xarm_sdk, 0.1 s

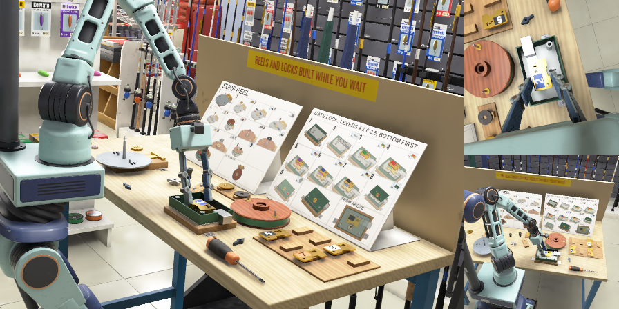R 329 -181 921, 2 -37 -93, -100 -7 0, 48. Base. Camera -475 -1557 1480, 53 81 -27, 85 -52 9
arm.set_servo_cartesian([328.7, -181.2, 921.3, 179.8, -22.0, -86.1])
arm.set_gripper_position(296)
base.move(0.0, 0.0, 0.0)

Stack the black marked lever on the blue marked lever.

arm.set_servo_cartesian([329.4, -182.4, 938.3, 179.8, -22.0, -85.1])
base.move(-0.1, 0.0, 0.0)
